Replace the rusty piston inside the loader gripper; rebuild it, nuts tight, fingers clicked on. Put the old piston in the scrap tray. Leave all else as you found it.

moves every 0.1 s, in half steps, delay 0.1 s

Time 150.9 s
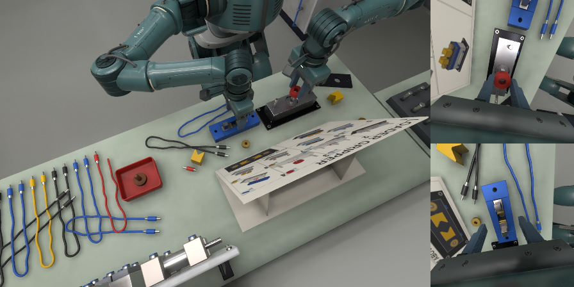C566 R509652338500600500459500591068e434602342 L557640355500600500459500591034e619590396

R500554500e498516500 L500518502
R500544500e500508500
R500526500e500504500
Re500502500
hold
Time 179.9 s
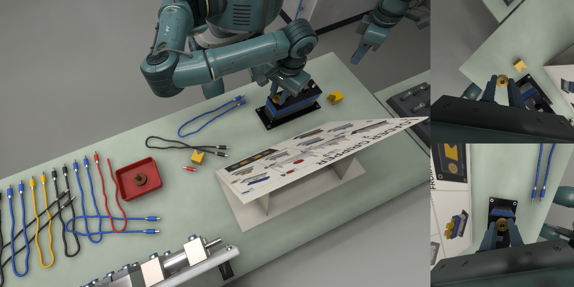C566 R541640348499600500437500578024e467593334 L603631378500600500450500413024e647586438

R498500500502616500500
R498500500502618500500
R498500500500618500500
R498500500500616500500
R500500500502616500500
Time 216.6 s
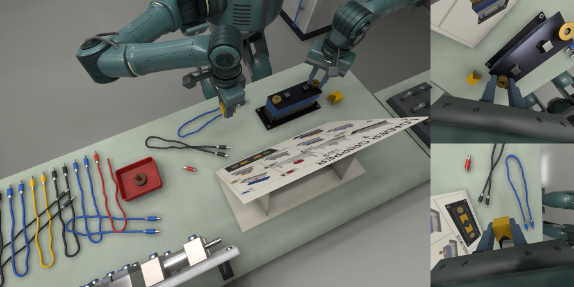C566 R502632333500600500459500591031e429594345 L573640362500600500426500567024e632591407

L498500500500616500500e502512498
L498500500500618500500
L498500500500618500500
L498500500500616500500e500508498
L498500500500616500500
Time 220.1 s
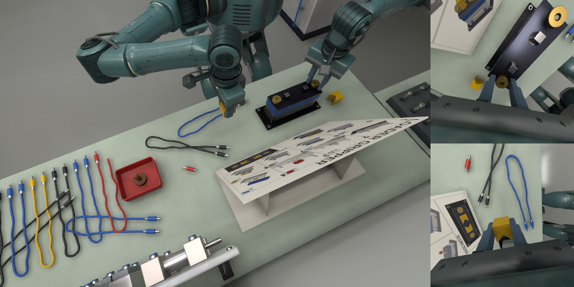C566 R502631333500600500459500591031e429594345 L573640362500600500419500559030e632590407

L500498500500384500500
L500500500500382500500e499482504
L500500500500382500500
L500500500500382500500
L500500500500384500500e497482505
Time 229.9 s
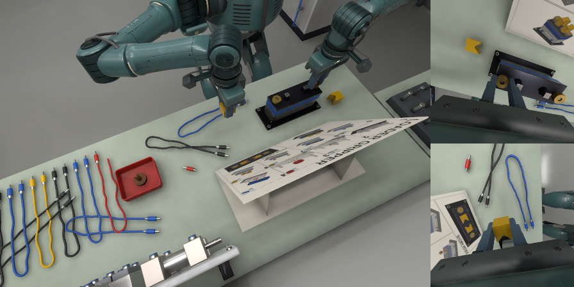C566 R502631333500600500459500591031e429594345 L573640362500600500409500459024e631587408

L500500498500618500500
L498500498500618500500
L498500498500616500500
L498500498500618500500e499510496
L498500498500618500500
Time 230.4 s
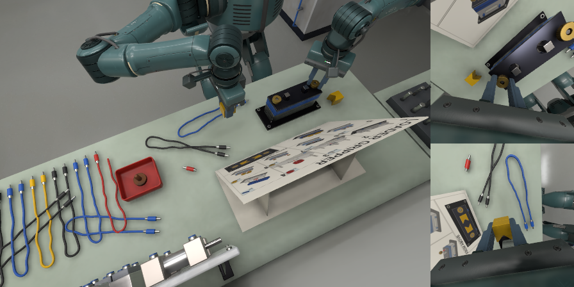C566 R502631333500600500459500591031e429594345 L573640362500600500419500559024e632591407

L498500500500618500500
L498500500500616500500
L498500500500618500500e500508498
L498500500500618500500
L498500500500618500500
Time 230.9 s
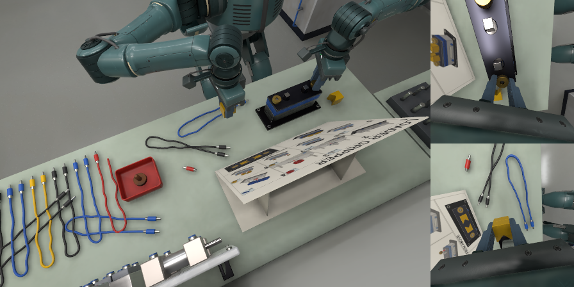C566 R502632333500600500459500591031e429594345 L573640362500600500510500599024e632594406

L498500500500618500500
L498500500500616500500e500508498
L498500500500616500500
L498500500500618500500
L498500500502618500500
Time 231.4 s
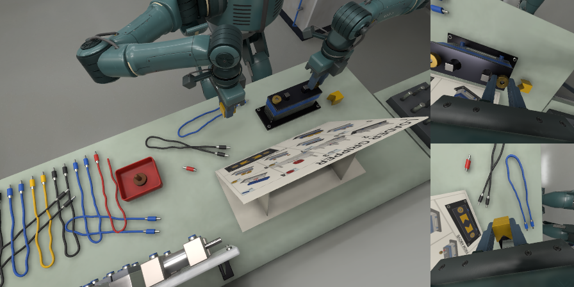C566 R502631333500600500459500591031e429594345 L573641362500600499591500541024e632597406

L498500500502618500500e500506498
L498500500500618500500
L498500500500610500515
L498500500500572500506
hold
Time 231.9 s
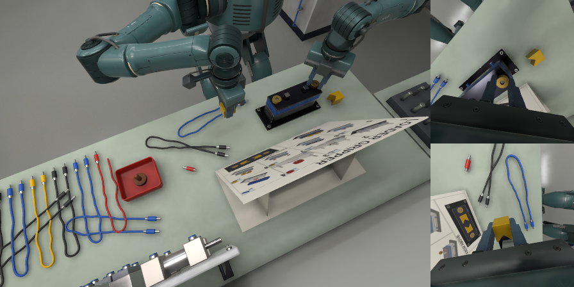C566 R502632333500600500459500591031e429594345 L573641362500600500582500443024e632600405

hold
L500500500500492500500
L500500500500454500500
L500500500500412500500e500488502
L502500500500386500500
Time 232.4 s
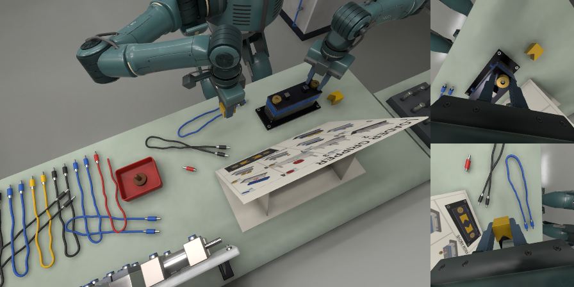C566 R502631333500600500459500591031e429594345 L572641362500600500587500450030e632599405

L502500500500382500500
L500500500500382500500e500490502
L500500500500384500500
L500498500500384500500
L500500500500382500500e501484504
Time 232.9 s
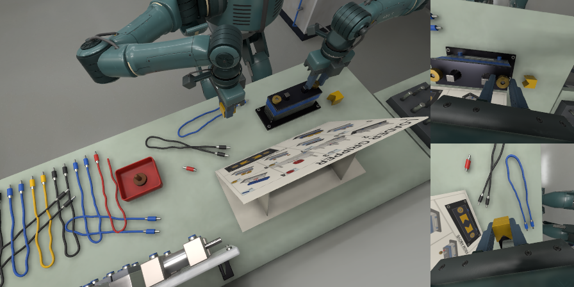C566 R502631333500600500459500591031e429594345 L573641362500600500592500540030e632597406

L500500500500384500500
L500500500500382500500
L500500502500384500500
L500500500500384500500
L500500500500384500500e498484502
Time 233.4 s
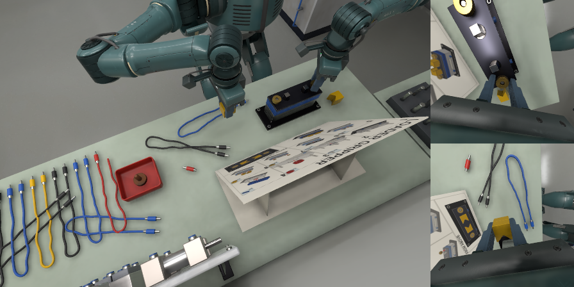C566 R502631333500600500459500591031e429594345 L573641362500600500511500599030e632594406

L500500500500382500500
L500500500500382500500
L500500500500384500500e498486502
L500500500500384500500
L500500500500384500500
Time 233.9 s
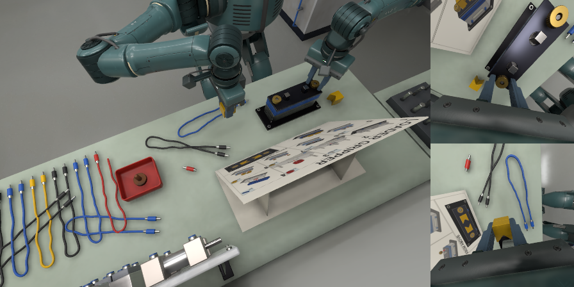C566 R502631333500600500459500591031e429594345 L573641362500600500419500559030e632591407

L500500500500382500500e498486502
L500500500500382500500
L500498500500384500500e499478506
L500500500500384500500
L500500500500384500500
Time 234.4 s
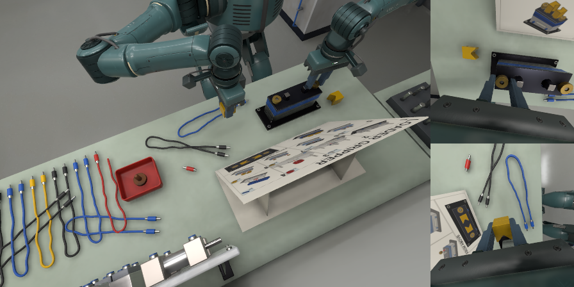C566 R502631333500600500459500591031e429594345 L573641362500600500409501460030e631587408

L500500500500384500500
L500500500498382500500e497480507
L500500500498384500500
L500500502500382500500
L500500500500392500500
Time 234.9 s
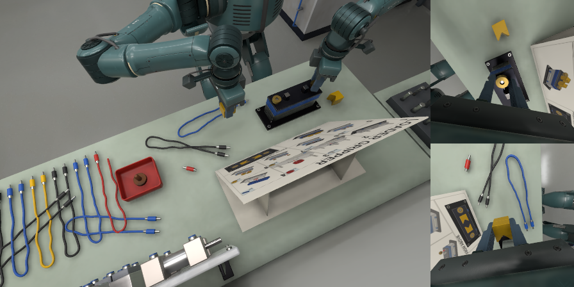C566 R502632333500600500459500591031e429594345 L573641362500600500489500401030e630582409

L500500500500430500500
hold
hold
L500500500500500500470
hold
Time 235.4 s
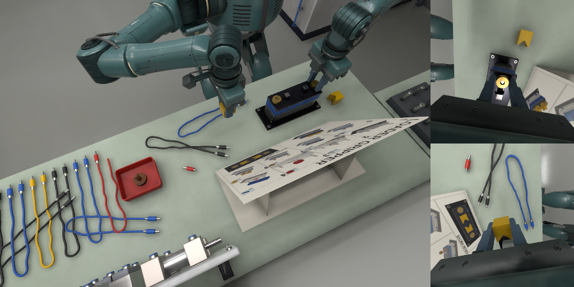C566 R502631333500600500459500591031e429594345 L573641362500600500540500408030e630580409

hold
L500500500
hold
hold
L500500500500544500500e502502500
L500500500500590500500
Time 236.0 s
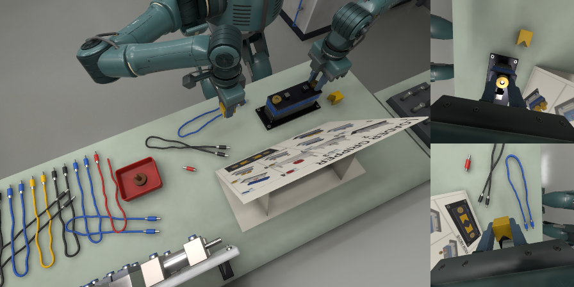C566 R502631333500600500459500591031e429594345 L573641362500600500531500405024e630581409

L500500500500610500500
L500500500500610500500e504516497
L500500500500610500500
L500500500500612500500
L500500500500612500500
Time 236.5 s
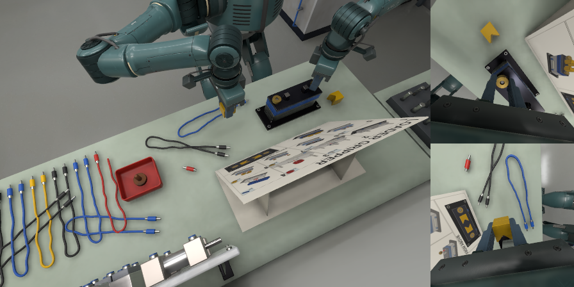C566 R502631333500600500459500591031e429594345 L573641362500600500437500422024e631585408

L500500500500612500500e502510498
L500500500502612500500
L500500500502610500500
L500500500500610500500
L498500500500612500500e502512498
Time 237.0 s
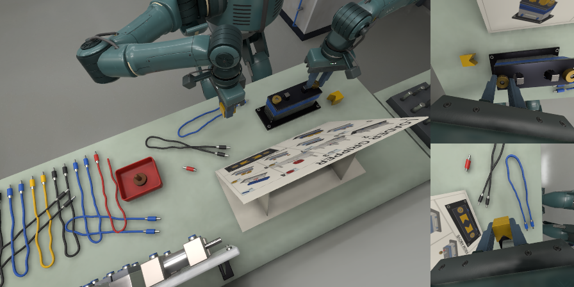C566 R502631333500600500459500591031e429594345 L573641362500600500400500500024e632588408

L498500500500612500500
L498500500500610500500
L498500500500610500500
L498500500500612500500e500506498
L498500500500612500500
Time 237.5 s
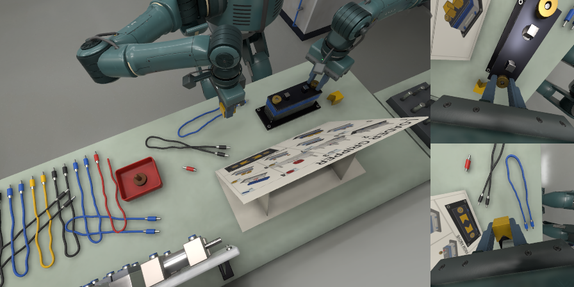C566 R502631333500600500459500591031e429594345 L573641362500600500454500589024e632592407

L498500500500606500500
L500500500500570500500
L500500500500530500500
hold
hold
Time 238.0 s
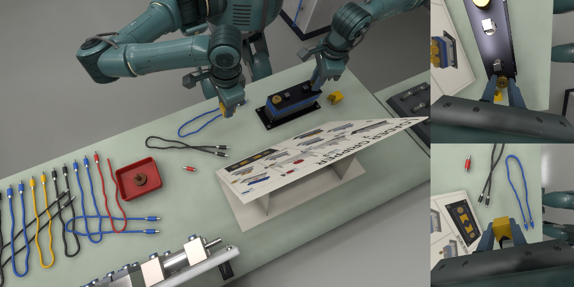C566 R502631333500600500459500591031e429594345 L573641362500600500501500600024e632594406

L500500500500538500500
L500500500500568500500
L500500500500556500500
L500500500500524500500
hold
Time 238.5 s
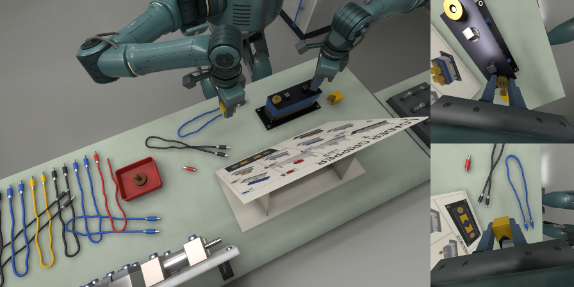C566 R502631333500600500459500591031e429594345 L573641362500600500533500594025e632595406

hold
hold
L500500500500500500515
L500500500500500500505
hold
hold
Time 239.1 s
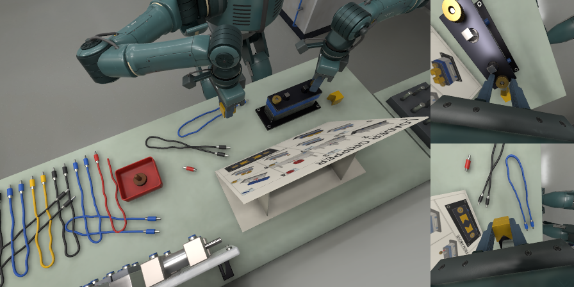C566 R502631333500600500459500591031e429594345 L573641362500600500534500594031e632595406

L500492500
L500482500
L508470500500494500515
L521466502500484500500e507476515
R513498505 L535476503500472500500
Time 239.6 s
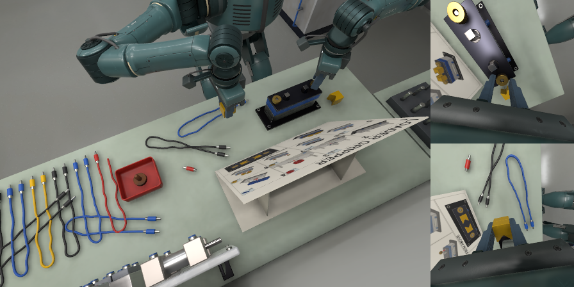C566 R502631333500600500459500591031e429594345 L573637362500600500533500595032e632594406

R538494515 L544500503500464500500
R565488525 L546518503500462500500
R587486533e577472469 L546526503500462500500
R598484537 L547528502500462500500
R600484538 L548528504500462500500
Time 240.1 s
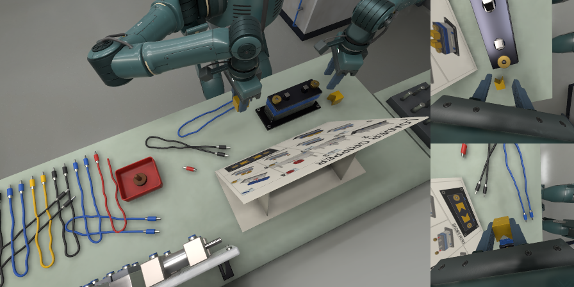C566 R514630338500600500459500591031e440591340 L584637363500600500503500600045e637593413

R600484540 L546530505500460500500
R598484541 L546528503500462500500
R591486536 L544528503500464500500
R578488531 L539526502500468500500
R553492519 L527518502500476500500
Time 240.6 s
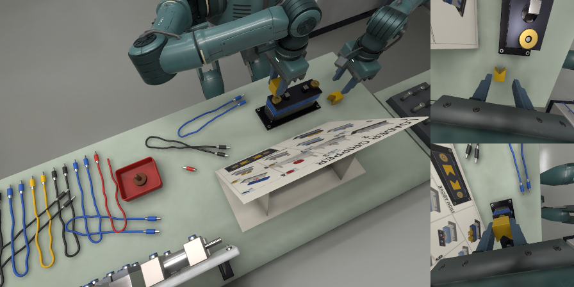C566 R539626348499600500459500591031e466584336 L596645364500600500469500595045e643598421

R524496509
hold
L500500500
hold
hold
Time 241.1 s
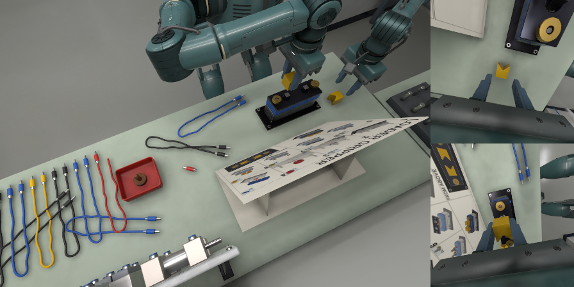C566 R546625350500600500459500591031e473583337 L599647364500600500459500591045e644599423

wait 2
R509516502 L500520500
R517532505 L500540500
R517546505502500500500e512514498 L502554500500498500500e502516500
R509550502 L502556500
R502544502 L500552500
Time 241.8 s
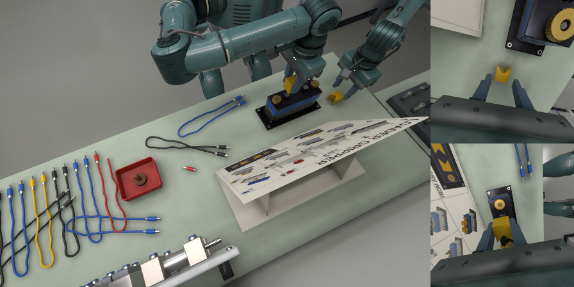C566 R549632351500600500459500591031e475586336 L599656364500600500458500591045e644602424

R500532502 L500544500
R500516500 L500524500
hold
hold
L500500500500500500460
